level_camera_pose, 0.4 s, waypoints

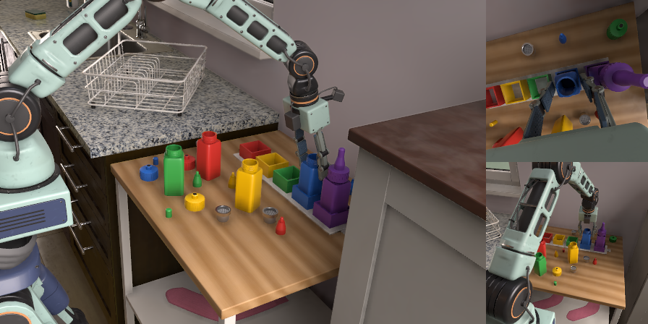R 200 592 1150, 23 96 13, 54 -1 -84, 62. Base. Camera 700, 2 46 89, 100 -5 0
R550648538523596513554499416062 B500500500

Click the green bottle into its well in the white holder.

R548639538522597513553499415062
